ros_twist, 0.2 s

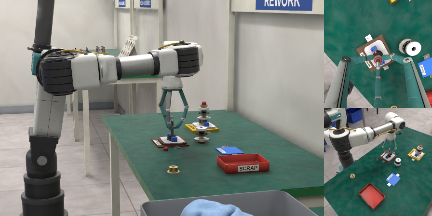R 511 186 69, 0 0 -100, 49 -87 0, 25, tips 0 -19 199, 16 10 199, -17 10 199. Camera -47 -1779 533, 25 95 -19, 97 -26 0

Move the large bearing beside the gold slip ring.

twist: {linear: {x: 0.001, y: 0.000, z: 0.134}, angular: {x: 0.00, y: 0.00, z: 0.00}}
gripper: {position: 0.011}
thumb: {thumb_x: 0.000, thumb_y: 0.000, thumb_z: 0.000}
index: {index_x: 0.005, index_y: -0.005, index_z: 0.002}
middle: {middle_x: 0.008, middle_y: -0.004, middle_z: -0.002}
